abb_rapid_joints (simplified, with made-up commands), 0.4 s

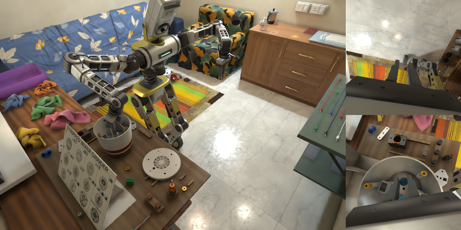R joints 37 115 -57 127 -89 94 -11, 155 -493 187, -45 -24 -86, -48 88 1, 21. L joints 113 76 -110 126 -84 88 -131, 342 304 209, 0 0 -100, 0 -100 0, 23. Torso joints 400. Base. Camera 951 -806 927, -53 53 -67, 73 68 -3
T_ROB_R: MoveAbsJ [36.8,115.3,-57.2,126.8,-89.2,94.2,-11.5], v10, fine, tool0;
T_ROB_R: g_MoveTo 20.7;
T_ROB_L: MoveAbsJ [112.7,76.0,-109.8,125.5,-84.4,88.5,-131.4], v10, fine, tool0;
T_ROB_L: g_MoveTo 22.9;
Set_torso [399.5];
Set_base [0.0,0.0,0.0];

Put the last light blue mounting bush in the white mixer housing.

T_ROB_R: MoveAbsJ [34.1,112.1,-61.1,126.1,-93.9,89.3,-8.4], v100, fine, tool0;
T_ROB_R: g_MoveTo 0.0;
